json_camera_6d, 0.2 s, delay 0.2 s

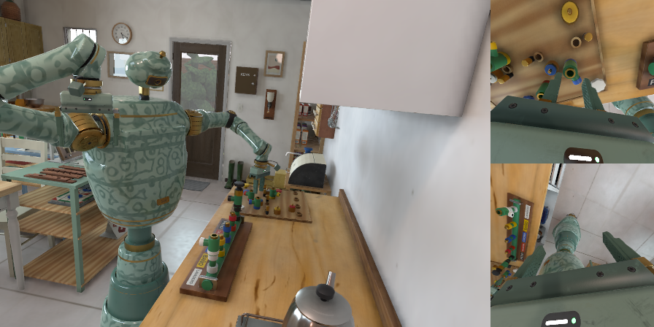R -396 -57 771, -8 96 26, -90 4 -43, 110. L 65 131 1503, -8 96 26, -62 16 -77, 39. Base. Camera 619, 8 -96 -26
{"right": {"position": [-0.396, -0.057, 0.771], "rotation": [0.428, 0.268, -0.863, -0.900, 0.040, -0.434], "gripper": 0.110}, "left": {"position": [0.065, 0.131, 1.503], "rotation": [0.784, 0.226, -0.579, -0.615, 0.157, -0.773], "gripper": 0.039}, "base": [0.000, 0.000, 0.000]}

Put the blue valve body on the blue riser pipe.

{"right": {"position": [-0.395, -0.057, 0.770], "rotation": [0.428, 0.268, -0.863, -0.900, 0.039, -0.434], "gripper": 0.110}, "left": {"position": [0.065, 0.145, 1.512], "rotation": [0.784, 0.227, -0.578, -0.615, 0.161, -0.772], "gripper": 0.039}, "base": [0.000, 0.000, 0.000]}
